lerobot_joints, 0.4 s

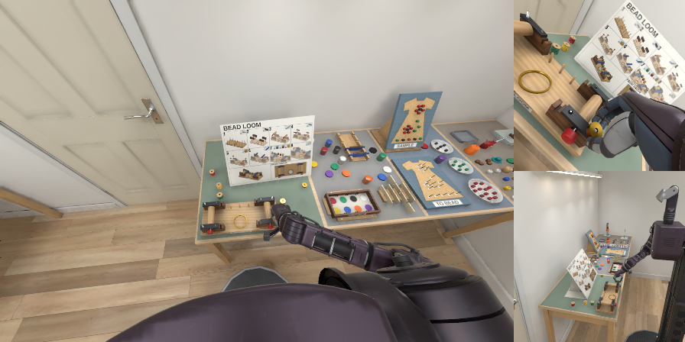R joints 4 43 -55 121 -6 -69 65, 340 -118 88, -1 1 -100, 100 4 -1, 19, tips 13 24 104, 20 55 105, 5 54 105, -9 36 47, -18 35 43. Torso joints 836. Base. Head -8 55. Camera 121 -12 747, 57 -8 -82, -14 -99 0
{"j1.pos": 4.5, "j2.pos": 42.5, "j3.pos": -55.0, "j4.pos": 121.2, "j5.pos": -5.9, "j6.pos": -68.6, "j7.pos": 65.0, "grip.pos": 23, "thumb_x.pos": 12.6, "thumb_y.pos": 23.5, "thumb_z.pos": 104.2, "index_x.pos": 20.0, "index_y.pos": 55.3, "index_z.pos": 105.1, "middle_x.pos": 4.7, "middle_y.pos": 54.3, "middle_z.pos": 105.1, "ring_x.pos": -8.6, "ring_y.pos": 35.7, "ring_z.pos": 46.8, "little_x.pos": -18.5, "little_y.pos": 35.3, "little_z.pos": 42.9, "t1.pos": 836.5, "forward.pos": 0.0, "left.pos": 0.0, "turn_left.pos": 0.0, "pan.pos": -8.0, "tilt.pos": 55.0}

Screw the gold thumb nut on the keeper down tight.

{"j1.pos": 4.6, "j2.pos": 42.4, "j3.pos": -55.0, "j4.pos": 121.2, "j5.pos": -5.9, "j6.pos": -68.9, "j7.pos": 64.8, "grip.pos": 5, "thumb_x.pos": 15.7, "thumb_y.pos": 44.5, "thumb_z.pos": 97.2, "index_x.pos": 18.1, "index_y.pos": 46.2, "index_z.pos": 102.0, "middle_x.pos": 4.6, "middle_y.pos": 44.1, "middle_z.pos": 101.0, "ring_x.pos": -9.0, "ring_y.pos": 35.2, "ring_z.pos": 47.1, "little_x.pos": -18.1, "little_y.pos": 34.6, "little_z.pos": 43.0, "t1.pos": 836.5, "forward.pos": 0.0, "left.pos": 0.1, "turn_left.pos": 0.0, "pan.pos": -8.2, "tilt.pos": 54.9}
